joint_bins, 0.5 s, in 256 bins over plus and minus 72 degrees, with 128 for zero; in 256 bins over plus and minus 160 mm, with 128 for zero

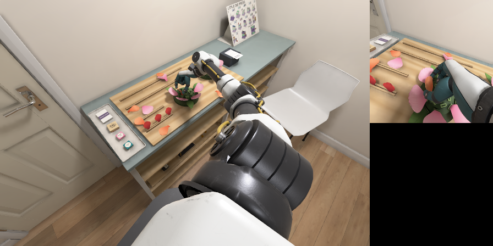R joints 20 57 59 86 -60 -17, 465 -590 110, 10 40 -91, 98 -18 3, 25, tips 15 19 124, 15 74 125, 6 44 70, -10 40 63, -22 39 57. Torso joints 446. Base. Head -53 53. Camera 36 -66 691, 36 -48 -80, -80 -60 0

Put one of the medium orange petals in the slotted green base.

129 126 125 127 128 126 57 128 128 128 128 128 128 128 128 128 128 128 128 128 128 128 128 128 128 128 128 128
